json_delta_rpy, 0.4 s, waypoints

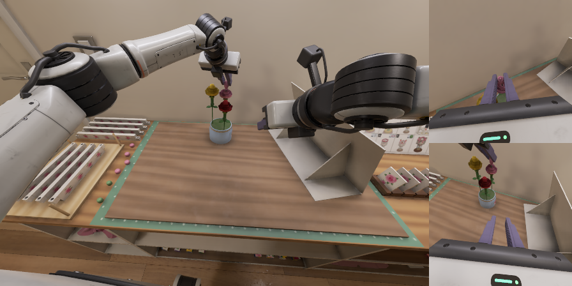R 510 -90 266, 68 18 -71, 26 -97 0, 27. L 768 53 287, 70 -14 -70, -20 -98 0, 19. Base. Camera 151 12 520, 71 11 -69, 15 -99 0

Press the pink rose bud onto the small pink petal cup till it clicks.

{"right": {"position": {"x": 0.0, "y": -0.2, "z": 0.0}, "rotation": {"roll": 0.0, "pitch": 0.0, "yaw": 0.1}}, "left": {"position": {"x": -0.1, "y": 0.0, "z": -4.5}, "grip": 0.09}, "base": {"forward": -0.1, "left": 0.0, "turn_left": 0.0}}
